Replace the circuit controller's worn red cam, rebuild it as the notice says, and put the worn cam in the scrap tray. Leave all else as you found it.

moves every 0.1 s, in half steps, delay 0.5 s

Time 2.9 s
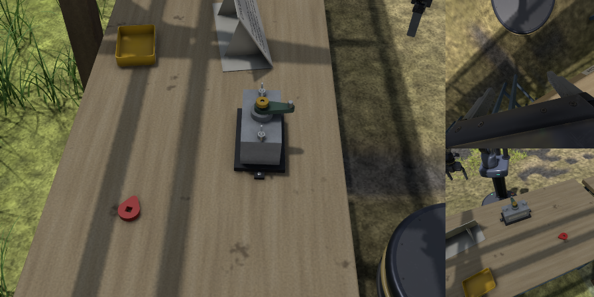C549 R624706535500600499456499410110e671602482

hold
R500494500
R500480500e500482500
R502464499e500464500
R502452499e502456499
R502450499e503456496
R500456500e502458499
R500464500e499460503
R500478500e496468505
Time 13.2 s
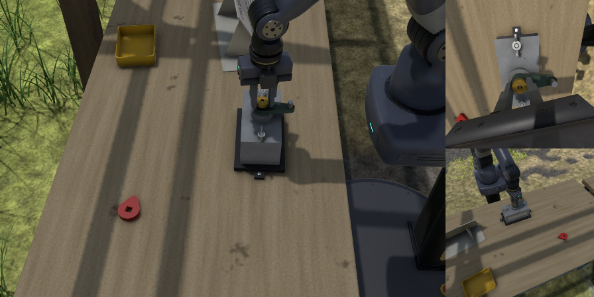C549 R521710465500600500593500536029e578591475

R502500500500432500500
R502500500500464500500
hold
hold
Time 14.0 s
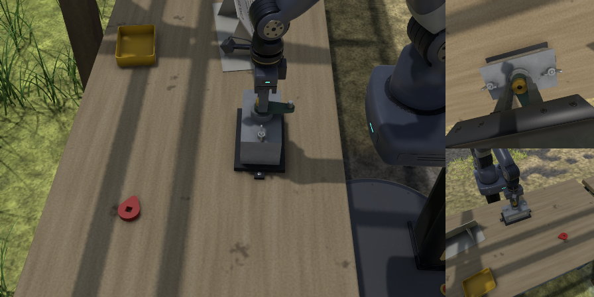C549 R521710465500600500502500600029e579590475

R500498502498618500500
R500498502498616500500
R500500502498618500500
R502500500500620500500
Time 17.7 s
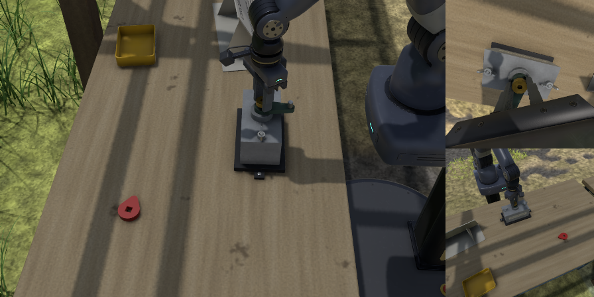C549 R521710465500600500444500583029e578590475

R502500500500380500500
R502500498502378500500
R504500500502380500500
R504500500500380500500
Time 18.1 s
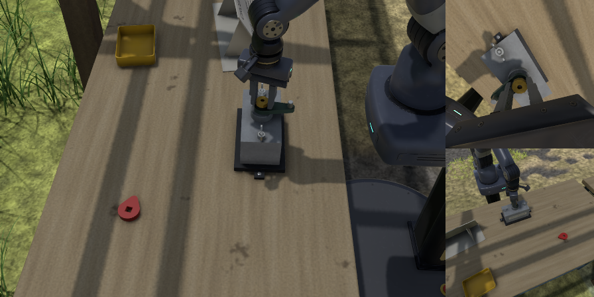C549 R521710465500600500401500514029e578590475

R504500500500380498500
R504500500502378498500
R504500500502380498500
R504500500502380500500
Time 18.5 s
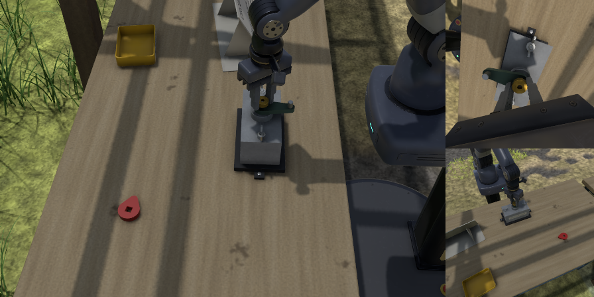C549 R520710465500600500427500431029e579590475

R504500500502382500500
R504500500502382500500
R504500500502380500500
R504500500504380500500
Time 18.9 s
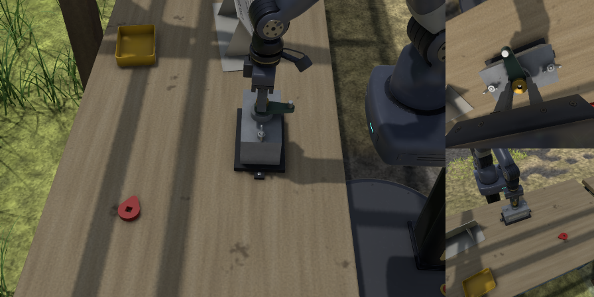C549 R520710465500600500509500400029e579590475

R504500502504380500500
R502498502502378500500
R502498500502382500500
R502498500502380500500
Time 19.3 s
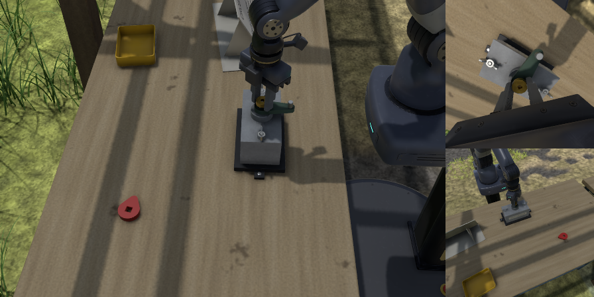C549 R520710465500600499583500444029e579590475

R502498500500382500500
R502498500500380500500
R502498500502386500500
R502498500502402500500
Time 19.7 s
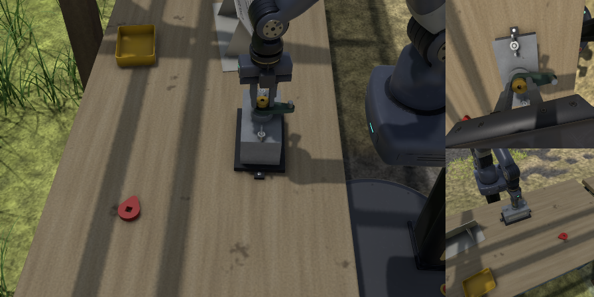C549 R521710465500600500592500540029e579590475

R502498500502426500500
R502498500500458498500
R502498500500486498500
hold
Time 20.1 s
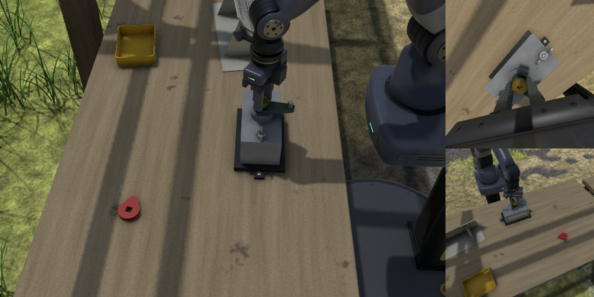C549 R521710465499600500528500596029e579590475

hold
R502498500500530500515
R502498500500562500500
R502500500500590500500
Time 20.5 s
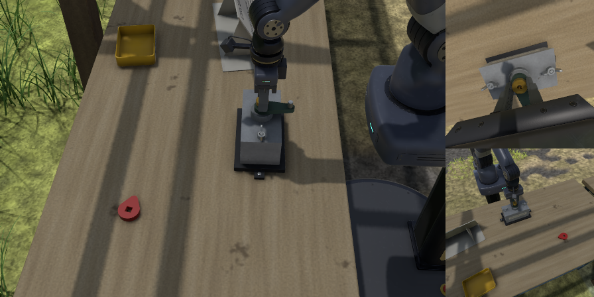C549 R521710465500600500502500600029e579590475

R500500502500610500500
R500500502500614500500
R500498502498618502500
R502498502498618502500
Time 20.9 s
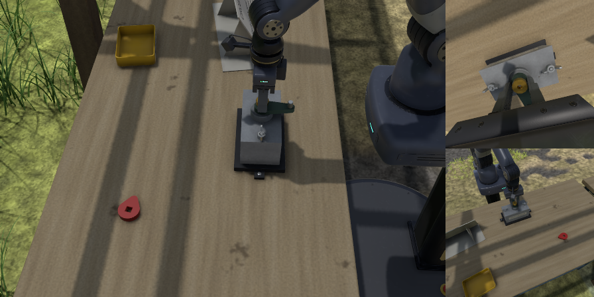C549 R521710464500600500533500594044e579590475

R502498502498620500500
R500500500500618500500
R500500500500616500500
R502500502498620500500
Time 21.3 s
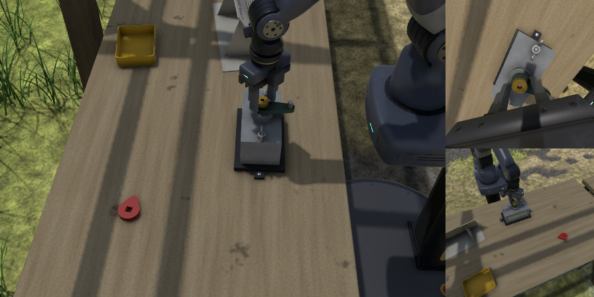C549 R521710465500600500589500546044e579590475

R502498502498618500500
R502498502498616500500
R500498500500620500500
R500500502500620500500
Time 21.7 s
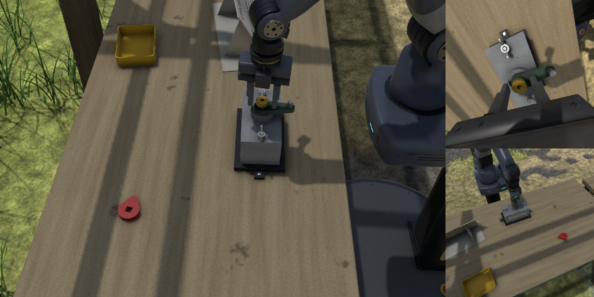C549 R521710464500600500586500449044e579590475

R500500502498616502500
R502500502498618502500
R502498500498618500500
R502498500498618500500
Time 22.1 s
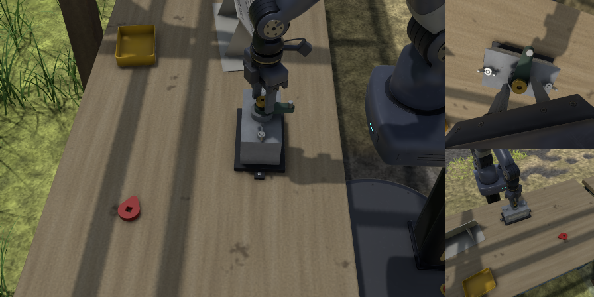C549 R521710465500600500525500403044e579590475

R500500502500618500500
R502500502500618500500
R502500500498618500500
R502498502498620502500
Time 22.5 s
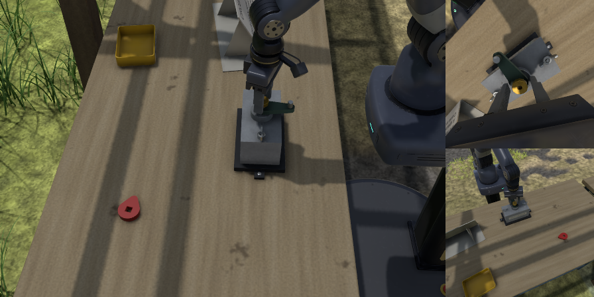C549 R521710464500600500432500426044e579590475

R500498502500616502500
R500498502500620500500
R500500500498614500500
R502500502498598500500
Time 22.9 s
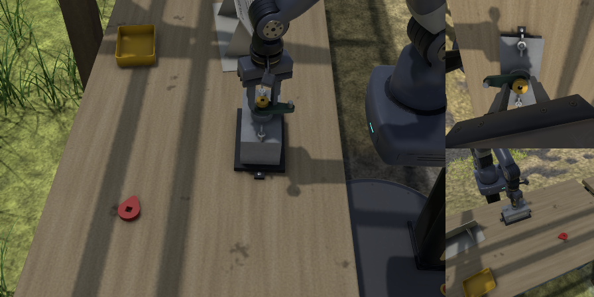C549 R521710464500600500400500496044e579590475

R502500502500572500460
R502498502500540500460
R500498500500514502460
hold
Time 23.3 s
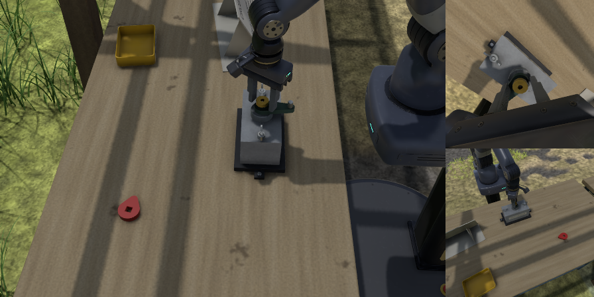C549 R521710465500600500441500580044e579590475

hold
hold
R502498500500494500500
R502498500500470500500
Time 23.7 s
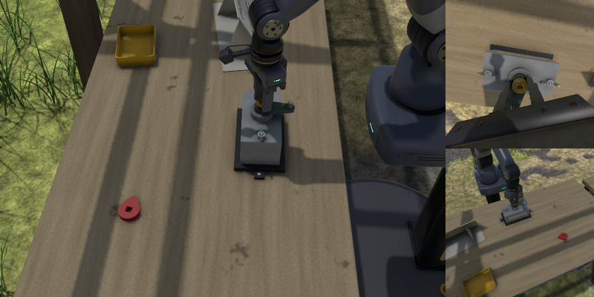C549 R521710465500600500464500593029e579590475

R502498500500440500500
R502498500500412500500
R502498500502392500500
R502498500502382500500
R502498500502382500500
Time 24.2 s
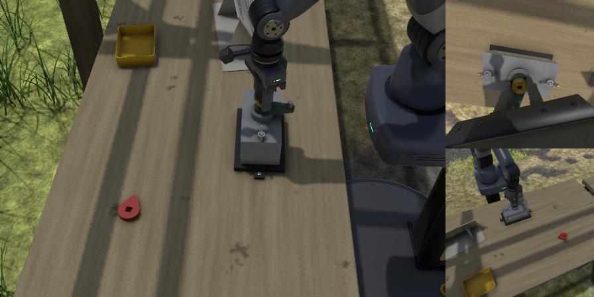C549 R521710465500600500455500589029e579590475

R502498500502380500500
R502498500502378500500
R502498500500378500500
R502498500500380498500
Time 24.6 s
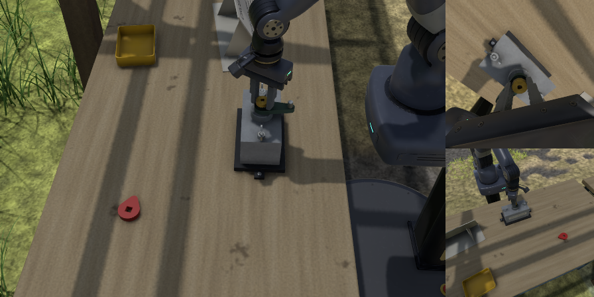C549 R521710465500600500406500535029e579590475

R504498500502378498500
R504498500502380500500
R504498500502382500500
R504498500502382498500
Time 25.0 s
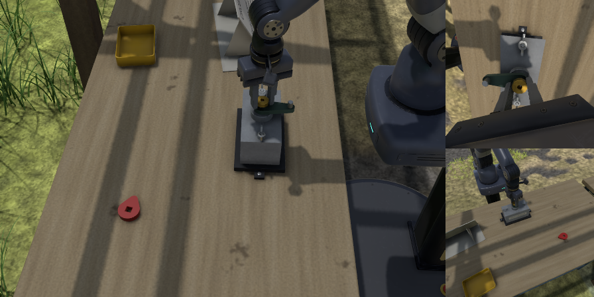C549 R520710465500600500420500440029e579590475

R504498500502382498500
R504498500502382500500
R504498500502382500500
R504498500504382500500
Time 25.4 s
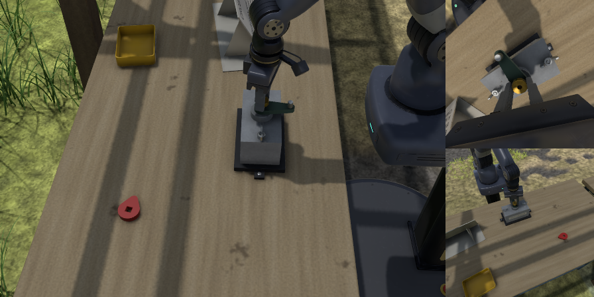C549 R520710465499600499498499400029e579590475

R502498500504384500500
R502498500502382500500
R502498500500384500500
R502498500500382500500
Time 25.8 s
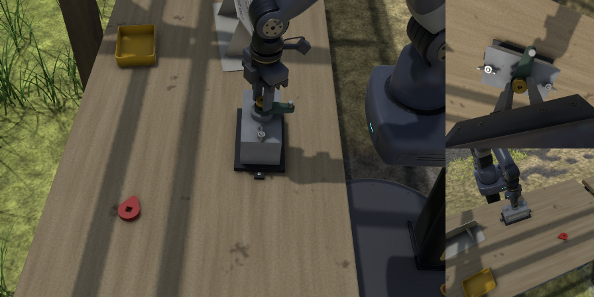C549 R520710465500600499570499428029e579590475

R502498500500380500500
R502498500500382500500
R502498500502384500500
R502498500502386500500
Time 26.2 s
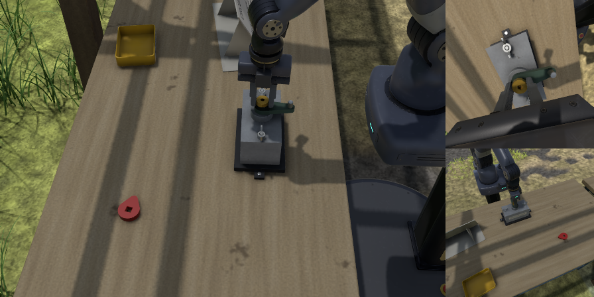C549 R521710465500600500598500519029e579590475

R502498500500404500500
R502498500500426500500
R502498500500458500500
R502498500500486500500
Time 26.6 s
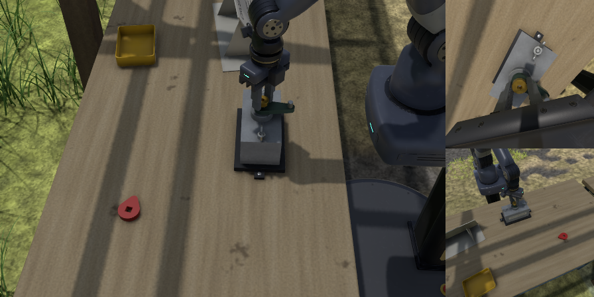C549 R521710465500600500555500583029e579590475

hold
hold
R502498500500530500515
R502498500500562500500
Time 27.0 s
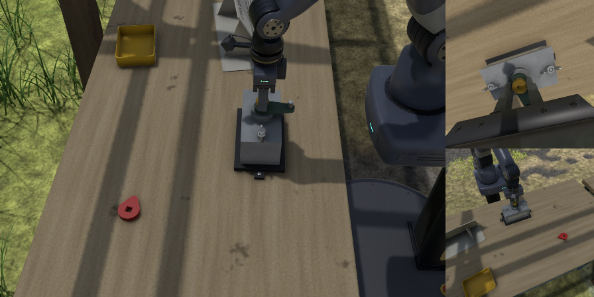C549 R521710465500600500504500600029e579590475

R502498500500590500500
R500500502500608500500
R500500502500616500500
R500500502498620500500
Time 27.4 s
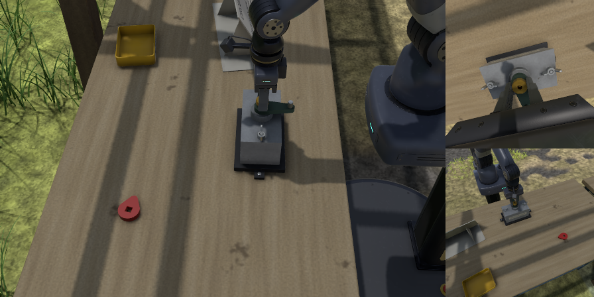C549 R521710465500600500518500598038e579590475

R502498502498618502500
R502498502500618500500
R502498500500616500500
R500500500498620500500
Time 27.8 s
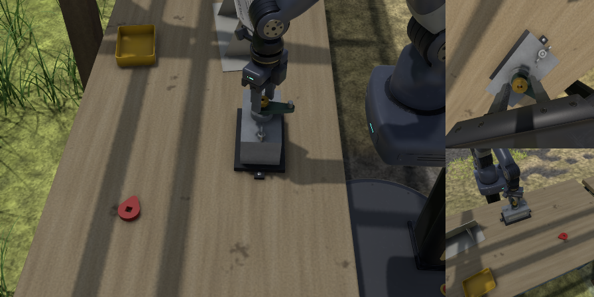C549 R521710465500600500576500564044e579590475

R502500502498620500500
R500500502500618500500
R500498502500618500500
R502498500498620500500
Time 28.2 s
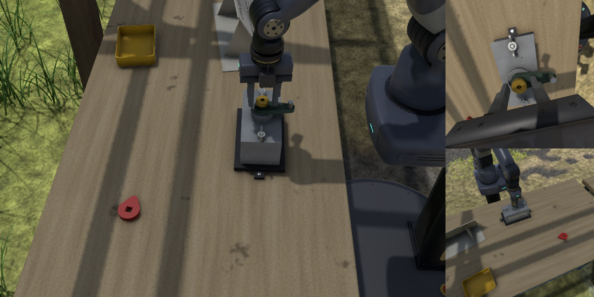C549 R521709465500600500598500482044e579590475

R502500502498618502500
R502500502500618502500
R500498500500620500500
R500498500498616500500
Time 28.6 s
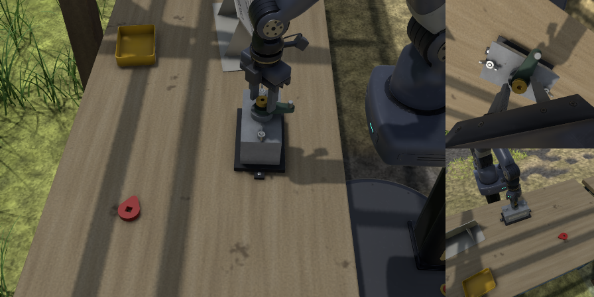C549 R521710465500600500546500411044e579590475

R502500502498616500500
R502500502498616500500
R500498502498618500500
R500498502500618502500
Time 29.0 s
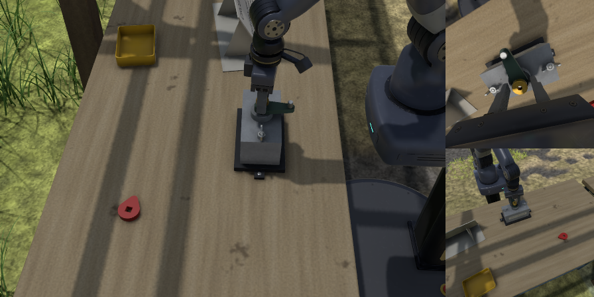C549 R521709464500600500449500414044e579590475

R502500502500618502500
R502500500498616500500
R500498500498620500500
R500498502500614500500
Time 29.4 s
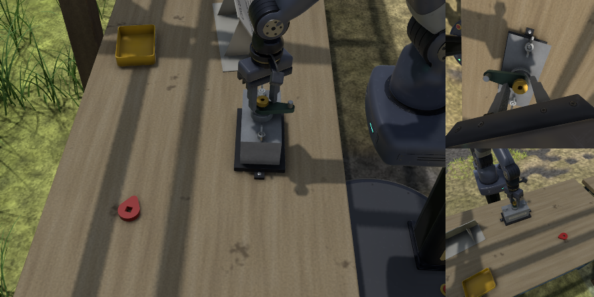C549 R521710465500600500403500474044e579590475

R502500502500596500500
R502500502500576500460
R502498500500542500460
R502498500500514502460
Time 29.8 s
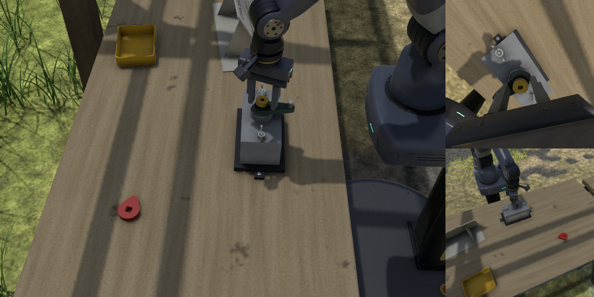C549 R521709465500600500419500559044e579590475

R500500502500502502467
R502500500
hold
R502500500500494500500
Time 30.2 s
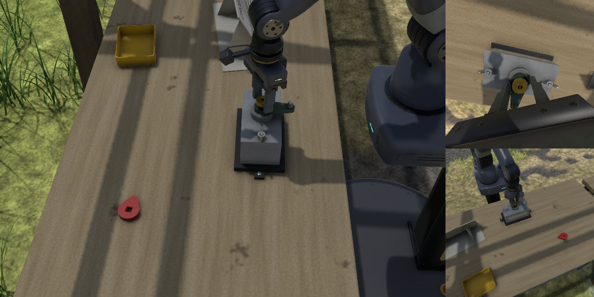C549 R521709465500600500463500593033e579590475

R502500500500470500500
R502500500500440500500
R502500500500412500500
R502500500500390498500
R502500500502380498500
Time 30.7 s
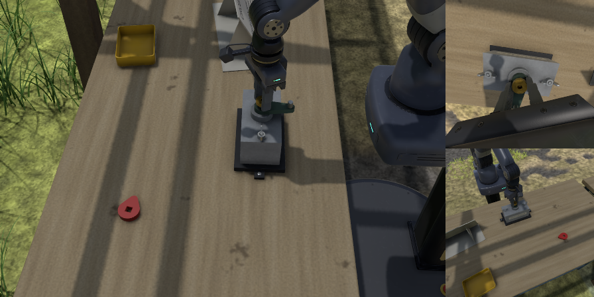C549 R521709465500600500464500593029e579590475

R502500500502380500500
R502500500500382500500
R502500500500380500500
R502500500502380500500
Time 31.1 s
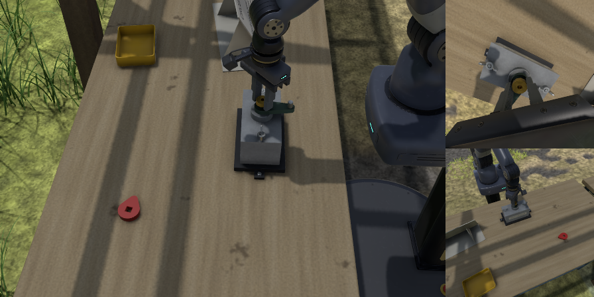C549 R521709465500600500423500564029e579590475

R502500500502384500500
R502500500502384498500
R504500500502382498500
R504498500502380498500
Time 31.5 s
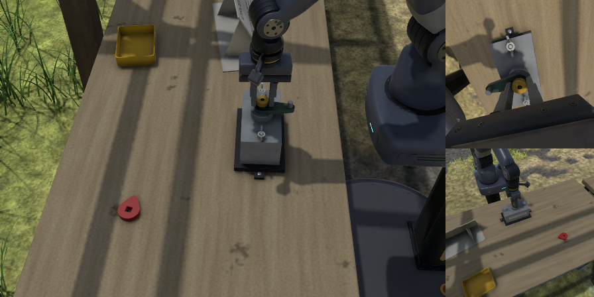C549 R520709465500600500402500479029e579590475

R504498500502382498500
R504498500502382500500
R502498500502382500500
R502498500502380500500
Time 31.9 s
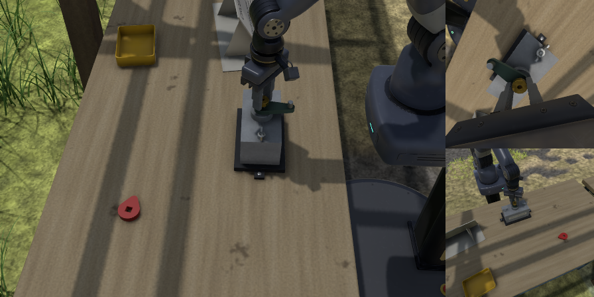C549 R520709465500600500455500411029e579590475

R502498500502380500500
R502498500502380500500
R502498500502380500500
R502498500502380500500
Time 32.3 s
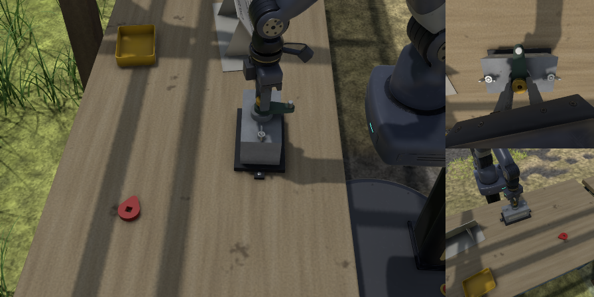C549 R520709465500600499540500409029e579590475

R502498500502380500500
R502498500500382500500
R502498500500384500500
R502498500500382500500
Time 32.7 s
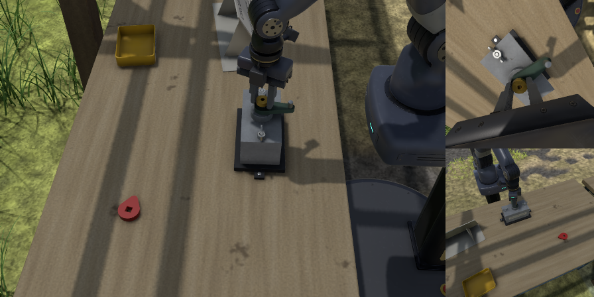C549 R520709465500600500597500475029e579590475

R502498500500386500500
R502498500502402500500
R502498500502428500500
R502498500500458500500
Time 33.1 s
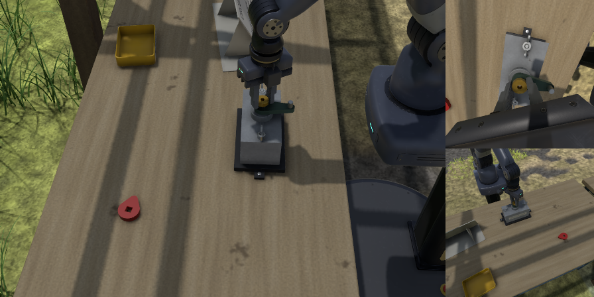C549 R521709465500600500572500569029e579590475

R502498500500486500500
hold
hold
R502498500500500500500
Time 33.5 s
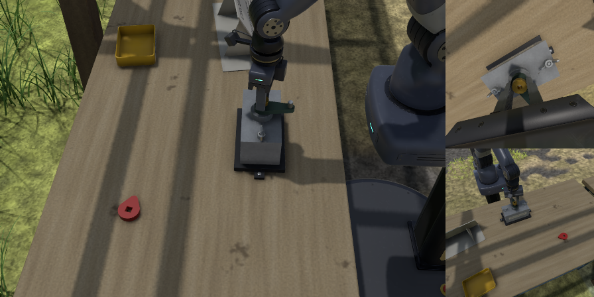C549 R521709465500600500514500599029e579590475

hold
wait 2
R502498500500526500515
R502498500500554500500
R502498500500582500500
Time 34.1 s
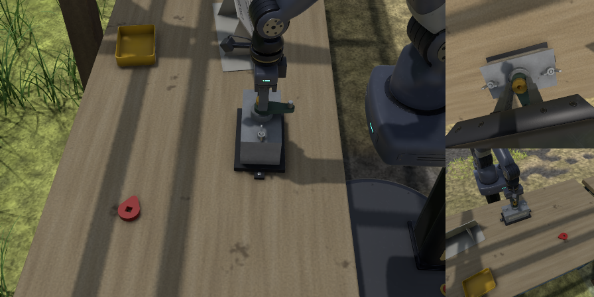C549 R521709465500600500502500600029e579590475

R502500502500600500500
R502500502498612500500
R502500502498614500500
R500498502500610500500
R500498500500612500500
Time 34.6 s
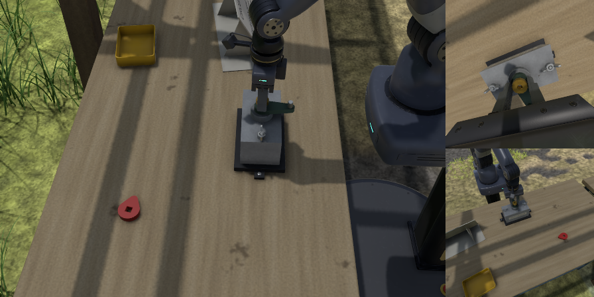C549 R521709464500600500537500593044e579590475

R500500500500612500500
R502500502498614500500
R502500502498614502500
R502498502500608500500
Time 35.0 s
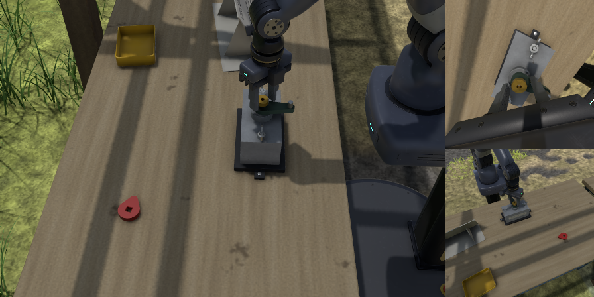C549 R521709465500600500594500533044e579590475

R500498500500590500500
R500500500500562500460
R502500502500536500460
R502498502500512500460
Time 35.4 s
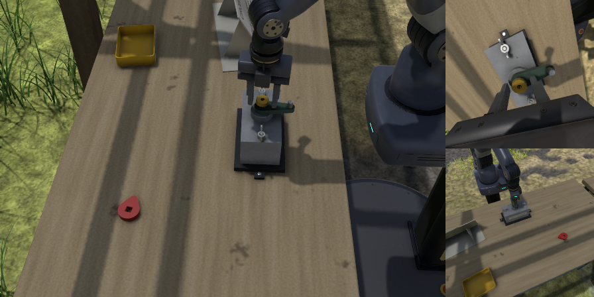C549 R521709465500600500592500461044e579590475

R502498502500500500466
R502498500
hold
R502498500498496500500
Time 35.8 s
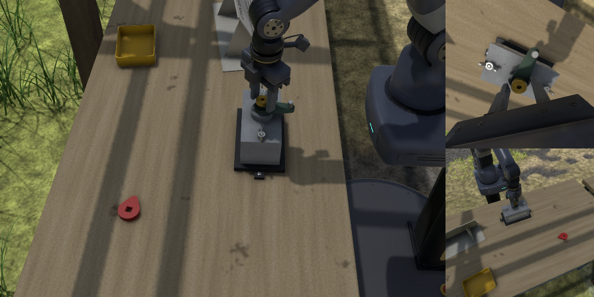C549 R521709465500600500552500415034e579590475

R502498500498476500500
R502498500500450500500
R502498500500420500500
R502498500500398500500
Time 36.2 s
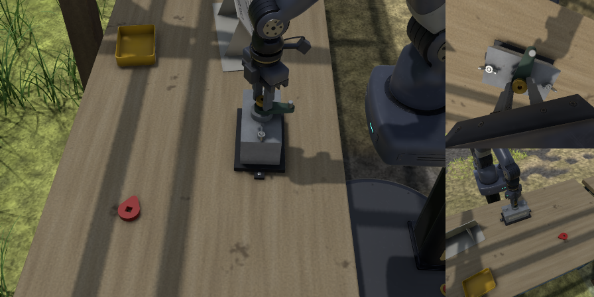C549 R521709465500600500552500415029e579590475

R502498500500388500500
R502498500502386500500
R502498500502388500500
R502498500502386500500
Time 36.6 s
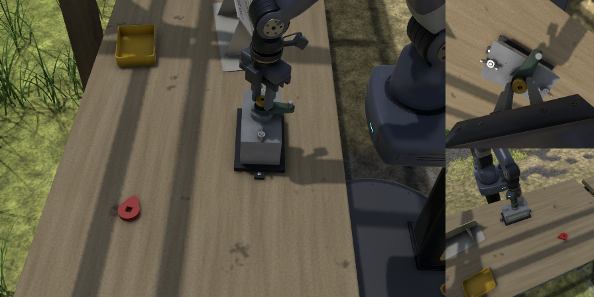C549 R521709465500600500584500446029e579590475

R504498500500386500500
R504498500502386498500
R504498500502384498500
R504498500502388498500
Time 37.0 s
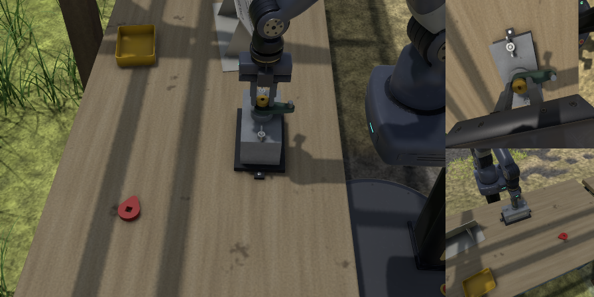C549 R520709465500600500598500517029e579590475

R504498500502408500500
R502498500500436500500
R502496500498466498500
R502494500500488498500
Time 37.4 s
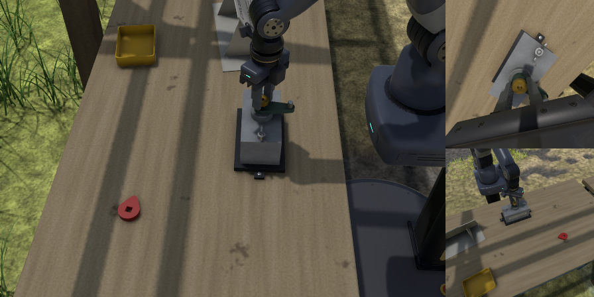C549 R520709465500600500552500585029e579590475

hold
hold
hold
R504482500
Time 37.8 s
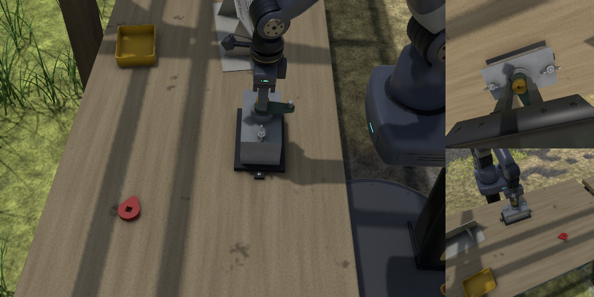C549 R520709465500600500505500600029e579590475

R504468498498506500500
R508472483498526502500
R515488466500552500500
R521510448500576500500
R524526437498592500500
